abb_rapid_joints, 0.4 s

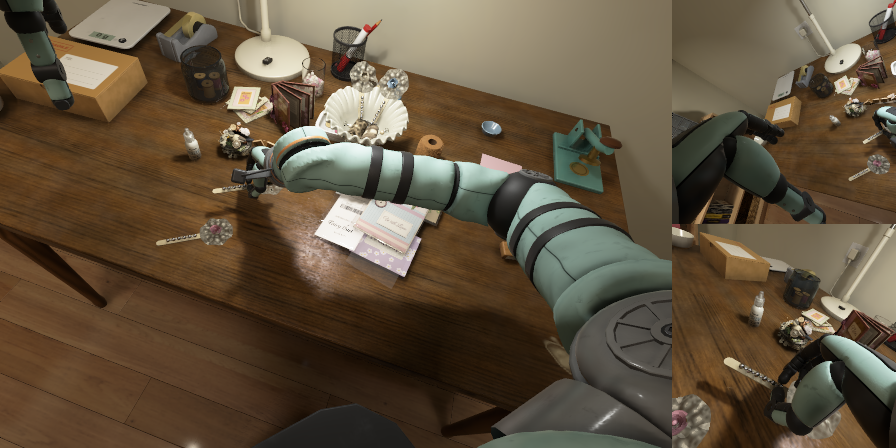R joints 51 46 -49 102 48 -73 106, 579 -125 44, 10 39 -91, 97 -24 1, 1, tips 15 28 90, 16 46 91, 5 36 57. L joints 125 50 -73 108 120 -111 122, 475 23 382, 0 0 -100, -100 0 0, 81, tips 13 10 103, 18 -89 104, 3 -90 105. Torso joints 193. Camera 160 -37 550, 47 -32 -83, -45 -89 9
T_ROB_R: MoveAbsJ [50.7,46.0,-49.0,102.4,47.7,-72.7,106.1], vmax, fine, tool0;
T_ROB_R: g_MoveTo 1.1;
T_ROB_R: Set_thumb [15.2,27.5,90.4];
T_ROB_R: Set_index [16.0,46.0,91.3];
T_ROB_R: Set_middle [5.3,36.4,57.2];
T_ROB_L: MoveAbsJ [124.6,50.3,-73.4,108.3,120.3,-110.8,121.7], vmax, fine, tool0;
T_ROB_L: g_MoveTo 80.6;
T_ROB_L: Set_thumb [12.7,10.3,103.3];
T_ROB_L: Set_index [17.8,-89.0,104.3];
T_ROB_L: Set_middle [3.4,-89.5,105.2];
Set_torso [193.2];

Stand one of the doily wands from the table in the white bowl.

T_ROB_R: MoveAbsJ [53.1,47.1,-48.5,104.3,52.6,-79.5,107.7], vmax, fine, tool0;
T_ROB_R: g_MoveTo 0.3;
T_ROB_R: Set_thumb [15.1,29.8,89.7];
T_ROB_R: Set_index [16.5,43.9,90.1];
T_ROB_R: Set_middle [5.3,36.4,57.4];
